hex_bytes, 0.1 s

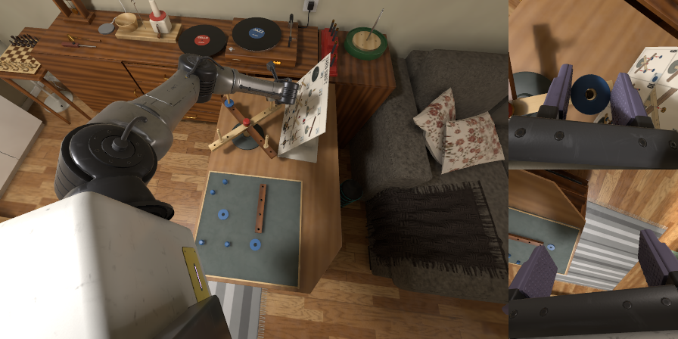R 455 394 -130, 0 100 0, 41 0 -91, 94. L 79 692 654, -23 68 70, 95 0 31, 45. Base. Head 66 68. Camera 907, 0 92 38, 100 0 0

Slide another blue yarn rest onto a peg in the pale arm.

8008008008008008000007B8800848800800800A0C800800800800800
